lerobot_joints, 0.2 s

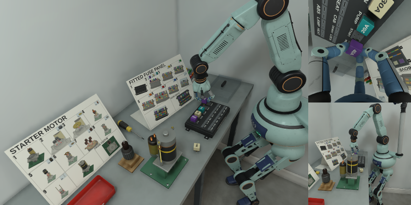R joints 13 10 121 -14 48 42, 319 -132 101, -19 -18 -97, 71 -70 -1, 14, tips 0 -33 146, 3 4 145, -6 4 145. Torso joints 207. Base. Camera 651 717 774, -5 -80 -60, -99 14 -10
{"j1.pos": 12.8, "j2.pos": 10.4, "j3.pos": 120.7, "j4.pos": -13.8, "j5.pos": 48.0, "j6.pos": 41.7, "grip.pos": 10, "thumb_x.pos": 0.0, "thumb_y.pos": -33.0, "thumb_z.pos": 145.7, "index_x.pos": 3.4, "index_y.pos": 4.3, "index_z.pos": 144.7, "middle_x.pos": -5.9, "middle_y.pos": 4.0, "middle_z.pos": 145.5, "t1.pos": 207.5, "forward.pos": 0.0, "left.pos": 0.0, "turn_left.pos": 0.0}

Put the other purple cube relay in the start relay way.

{"j1.pos": 12.8, "j2.pos": 11.0, "j3.pos": 121.1, "j4.pos": -14.5, "j5.pos": 47.0, "j6.pos": 42.4, "grip.pos": 25, "thumb_x.pos": 0.0, "thumb_y.pos": 3.6, "thumb_z.pos": 126.9, "index_x.pos": -32.9, "index_y.pos": -18.6, "index_z.pos": 102.7, "middle_x.pos": 30.8, "middle_y.pos": -17.8, "middle_z.pos": 103.5, "t1.pos": 207.5, "forward.pos": 0.0, "left.pos": -0.2, "turn_left.pos": 0.0}
